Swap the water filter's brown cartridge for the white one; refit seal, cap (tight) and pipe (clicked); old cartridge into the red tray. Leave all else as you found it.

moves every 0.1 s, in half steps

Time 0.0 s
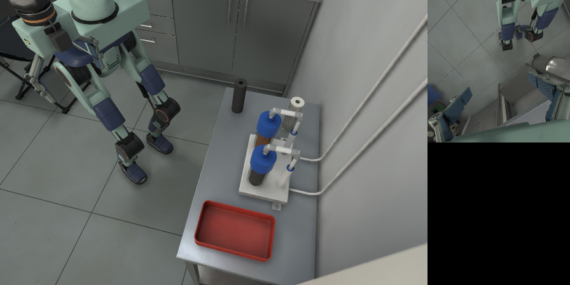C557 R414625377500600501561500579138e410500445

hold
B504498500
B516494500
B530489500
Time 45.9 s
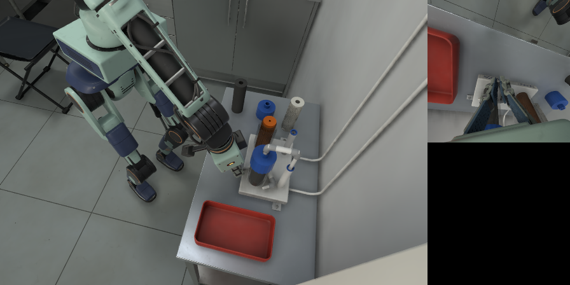C557 R518665334530595511464500593008e446534359

R499498484500464500500
R498500487500464500500
R501500487500466500500
R502500489500472500500
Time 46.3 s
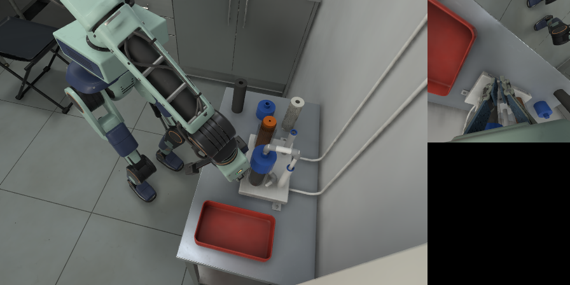C557 R518664331526595519441500581008e444540354

R502500496500484500500
R501500497499494498500
hold
hold
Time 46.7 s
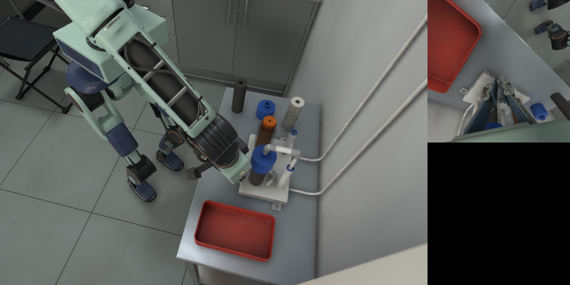C557 R518664330526595520437501578008e444541353

hold
R501500502500492500500
R501498502500484500500
R500498500501482502500
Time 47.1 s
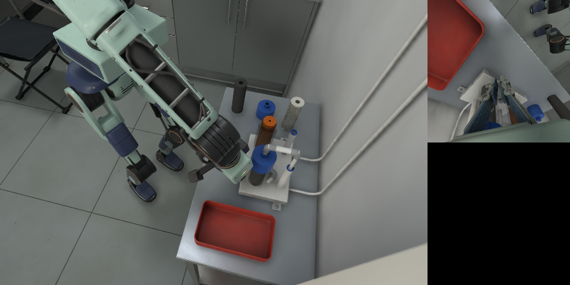C557 R518664330524595522431500573008e444542352

R502498499500480500500
R501500502500478500500
R499500503500478500500
R499500503500480500500
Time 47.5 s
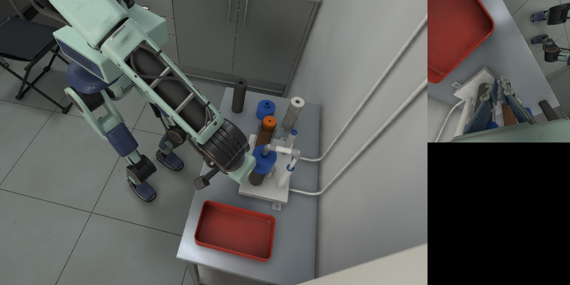C557 R518664331520595526421500561008e445545351

R499498503500480500500
R497500507500478500500
R491502508500476500500
R483500507500474500500
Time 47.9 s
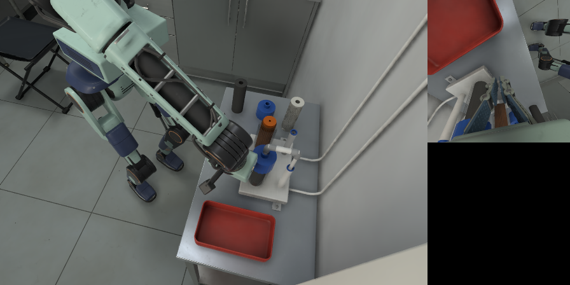C557 R517664332515595529411500546008e445547350

R477498506500474500500
R468500502500474500500
R458502499500476500500
R450502493500484500500
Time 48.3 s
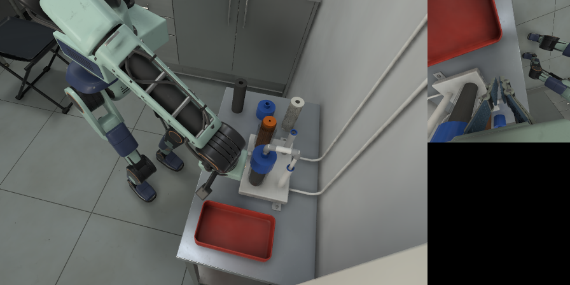C557 R509664332510595531404501529008e442547349

R442502486501490502500
R438506476501494502500
R444512470500496500500
R455520472
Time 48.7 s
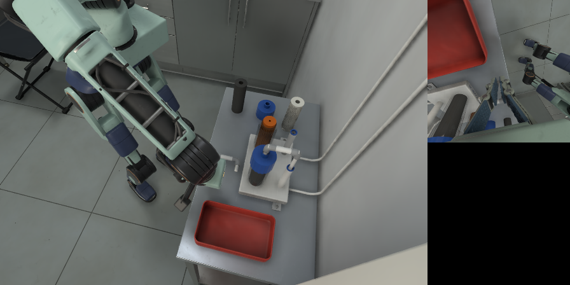C557 R496666327508595531403500525008e435547348

R472522480
R485520488497500502500
R495516496492500503500
R499512498492500503500
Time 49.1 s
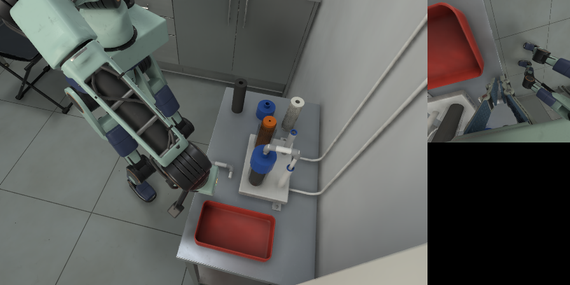C557 R494670325507596528403500525008e434549347

R500510500494500502500
R500506500
hold
hold
R500500500500500500540
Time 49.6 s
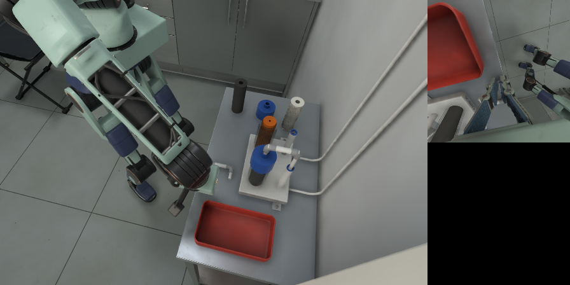C557 R493671325507596527403500525008e435548347

R500500500500500500540
R500500500500500500540
R500500500500500500540
R500502500500500500540
